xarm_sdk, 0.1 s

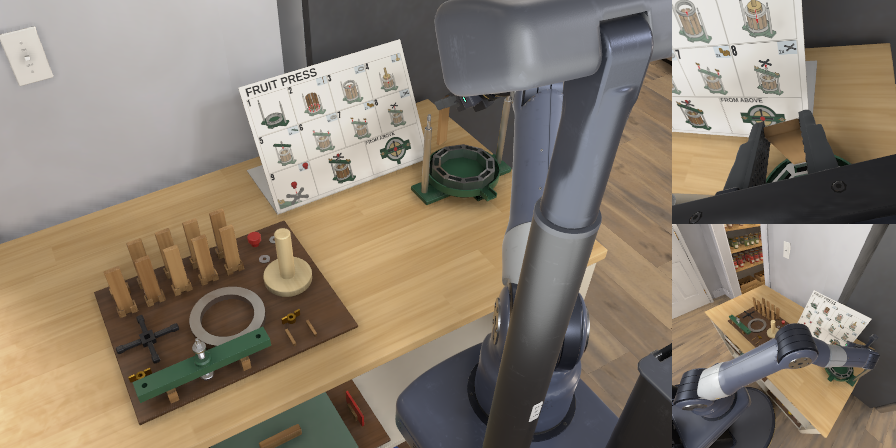R 720 -312 199, 74 25 -63, 32 -95 0, 29. Base. Camera -329 491 1041, 66 -32 -68, -47 -88 -4
arm.set_servo_cartesian([719.6, -312.0, 198.8, -179.8, -51.1, 18.7])
arm.set_gripper_position(224)
base.move(0.0, 0.0, 0.0)

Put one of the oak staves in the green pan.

arm.set_servo_cartesian([715.6, -307.2, 190.8, -180.5, -50.9, 19.8])
arm.set_gripper_position(143)
base.move(0.0, -0.1, 0.0)
